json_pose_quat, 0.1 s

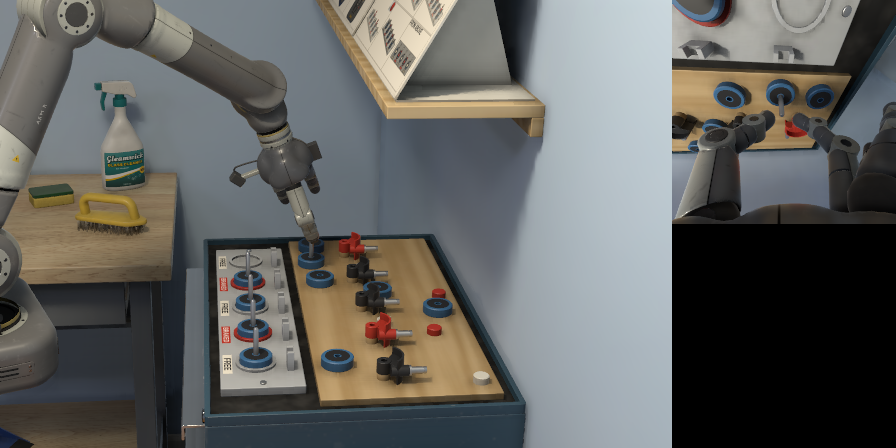R 670 98 89, 35 -4 -94, 33 94 8, 23, tips 0 -24 175, 30 125 157, 0 22 177, -30 124 157. Base. Camera -168 -1582 799, 44 83 -35, 89 -46 2
{"arm": {"position": [0.670, 0.098, 0.089], "rotation": [0.177, 0.174, 0.969, 0.009], "gripper": 0.023, "thumb": [0.000, -0.024, 0.175], "index": [0.030, 0.125, 0.157], "middle": [0.000, 0.022, 0.177], "ring": [-0.030, 0.124, 0.157]}, "base": [0.000, 0.000, 0.000]}

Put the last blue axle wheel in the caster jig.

{"arm": {"position": [0.670, 0.097, 0.072], "middle": [0.000, 0.021, 0.177]}}
